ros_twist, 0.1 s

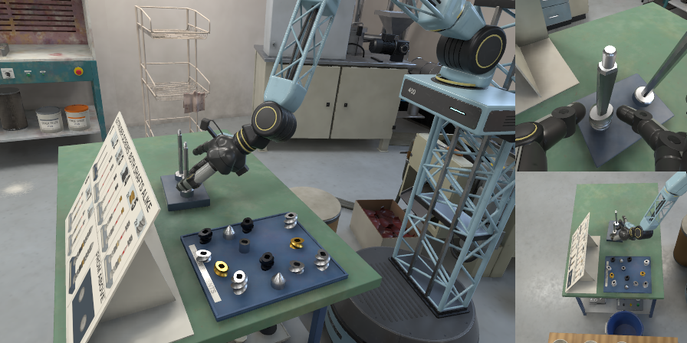R 896 92 77, 69 -32 -65, -41 -91 1, 41, tips 0 -33 176, 30 113 166, 0 31 178, -30 113 166. Camera 948 927 532, -24 -86 -46, -97 24 6

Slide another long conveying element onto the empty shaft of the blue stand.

twist: {linear: {x: -0.039, y: 0.011, z: 0.019}, angular: {x: 0.00, y: 0.00, z: 0.00}}
gripper: {position: 0.039}
thumb: {thumb_x: 0.000, thumb_y: 0.009, thumb_z: 0.001}
index: {index_x: 0.000, index_y: 0.000, index_z: 0.000}
middle: {middle_x: 0.000, middle_y: -0.023, middle_z: 0.001}
ring: {ring_x: 0.000, ring_y: 0.000, ring_z: 0.000}
